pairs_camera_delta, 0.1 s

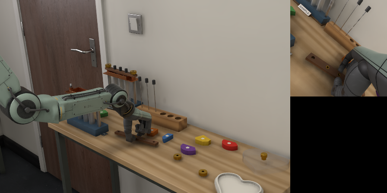R -31 170 1626, 6 93 35, 62 -31 72, 6, tips 22 37 128, 24 73 131, 8 52 78, -13 50 70. Base. Camera 749, -5 -93 -36

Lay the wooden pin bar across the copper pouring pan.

position x=-4 y=-33 z=-7 rotation rx=+0.2 ry=+0.0 rz=-0.2 grip=-6 thumb thumb_x=+1 thumb_y=+10 thumb_z=-4 index index_x=+2 index_y=-10 index_z=-5 middle middle_x=+0 middle_y=+0 middle_z=-1 ring ring_x=+0 ring_y=+0 ring_z=-1 | base forward=+0 left=+0 turn_left=+0.0
